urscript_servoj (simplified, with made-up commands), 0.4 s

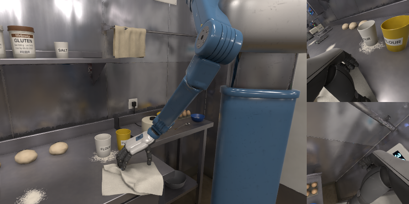R joints 74 12 -75 92 -141 91 -108, 781 105 1455, 0 0 -100, 100 0 0, 136, tips 21 -15 175, 30 148 177, 6 149 178, -18 150 173, -40 147 146. L joints -60 -7 24 97 142 35 -58, -99 530 902, 14 6 -99, 26 -96 -2, 115, tips 20 2 176, 30 -134 178, 6 -135 177, -18 -129 172, -40 -130 153. Torso joints 845. Camera -953 330 1446, 96 13 -24, 13 -99 1
right: servoj([1.2964, 0.2167, -1.3139, 1.6076, -2.4613, 1.5883, -1.8827])
right: rq_move(0)
right: set_thumb([0.021, -0.015, 0.175])
right: set_index([0.030, 0.148, 0.177])
right: set_middle([0.006, 0.149, 0.178])
right: set_ring([-0.018, 0.150, 0.173])
right: set_little([-0.040, 0.147, 0.146])
left: servoj([-1.0509, -0.1139, 0.4131, 1.6949, 2.4791, 0.6164, -1.0037])
left: rq_move(39)
left: set_thumb([0.020, 0.002, 0.176])
left: set_index([0.030, -0.134, 0.178])
left: set_middle([0.006, -0.135, 0.177])
left: set_ring([-0.018, -0.129, 0.172])
left: set_little([-0.040, -0.130, 0.153])
set_torso([0.845])

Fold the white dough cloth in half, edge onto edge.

right: servoj([1.2981, 0.2158, -1.3130, 1.6071, -2.4598, 1.5900, -1.8834])
left: servoj([-1.0081, -0.0847, 0.3502, 1.7320, 2.5551, 0.8722, -0.8563])
left: rq_move(44)
left: set_thumb([0.022, 0.000, 0.177])
left: set_middle([0.005, -0.133, 0.178])
set_torso([0.844])
